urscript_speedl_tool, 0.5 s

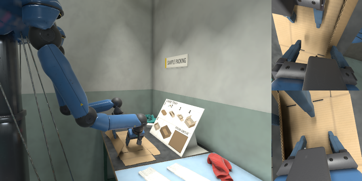R -21 441 1030, -21 81 54, 93 0 37, 70. L -94 405 1074, 15 99 6, -93 16 -34, 94. Base. Camera 462, 0 10 100, 100 1 0

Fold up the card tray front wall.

speedl(in_tool([0.000, 0.000, 0.000, 0.00, 0.00, 0.00]), a=5) # right
rq_move(62) # right
speedl(in_tool([0.000, -0.030, -0.061, -0.08, 0.00, 0.00]), a=5) # left
rq_move(0) # left
set_base([0.000, 0.000, 0.000])
